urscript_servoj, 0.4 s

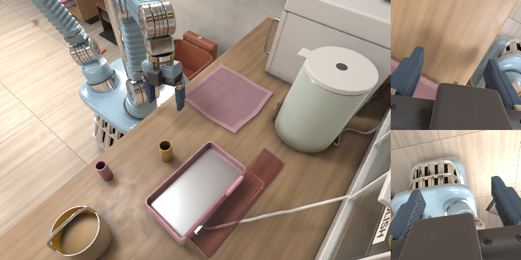R joints -49 10 -32 72 -14 105 14, 424 -202 59, 0 0 -100, 0 -100 0, 94. L joints 70 -31 8 91 -1 91 -49, 181 484 59, 15 14 -98, 27 -96 -10, 85. Torso joints 176. Camera 491 851 577, -45 -37 -81, -64 77 0
servoj([-0.8613, 0.1741, -0.5663, 1.2563, -0.2508, 1.8353, 0.2426]) # right
rq_move(0) # right
servoj([1.2242, -0.5432, 0.1476, 1.5882, -0.0095, 1.5813, -0.8476]) # left
rq_move(24) # left
set_torso([0.176])

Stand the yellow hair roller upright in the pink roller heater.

servoj([1.2955, -0.6194, 0.1884, 1.6881, 0.0723, 1.3639, -0.6456]) # left
rq_move(35) # left
